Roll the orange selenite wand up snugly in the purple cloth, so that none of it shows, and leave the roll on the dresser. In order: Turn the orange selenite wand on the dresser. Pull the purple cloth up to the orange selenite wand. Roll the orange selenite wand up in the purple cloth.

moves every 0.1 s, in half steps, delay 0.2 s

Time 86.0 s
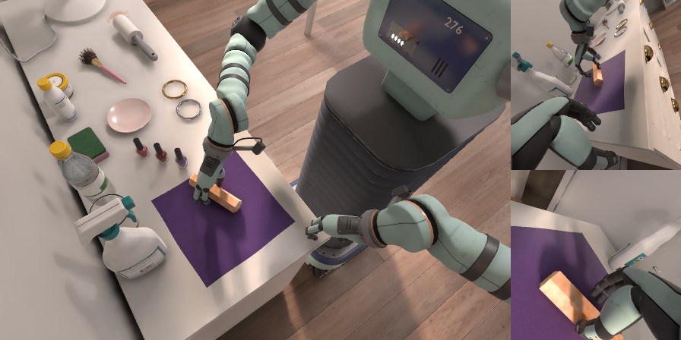C561 R478673329500600500445500417031t512517605i517561606m503560605e498635422 L541658299500600501598500481042t512488604i518434605m504433605e624601253

R501506502t501509498i500497499m501499499
Ri500496498m500499499
Rt501509499i500493499m500497500
Rt501508498i500492498m500496499
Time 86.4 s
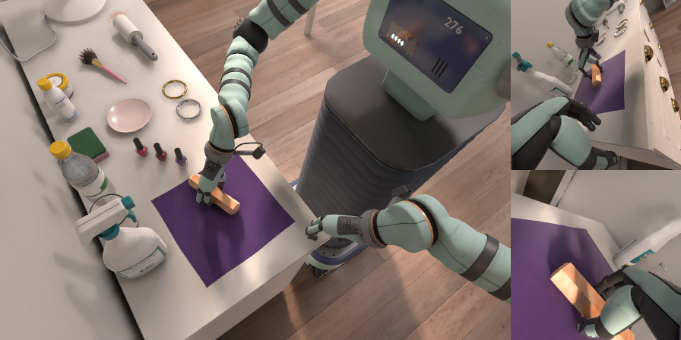C561 R478676329500600500445500417026t513519604i517558605m504558605e499635423 L541658299500600501598500481042t512488604i518434605m504433605e624601253

Rt501509498i500492498m500496499
R501494502t501511498i500491498m500495499
R501484502t501512498i500491498
R501470502t501513497i499490497
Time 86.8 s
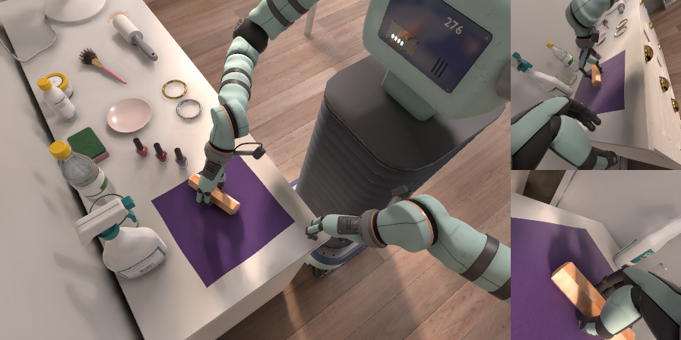C561 R478676329500600500445500417024t513520604i518556605m504556605e499635423 L541658299500600501598500481042t512488604i518434605m504433605e624601253

R501458502t501515496i499489497m500494498
R501454502t501516496i499488497
R501466502
R501484502t501516496i500489497m500494498e490490499
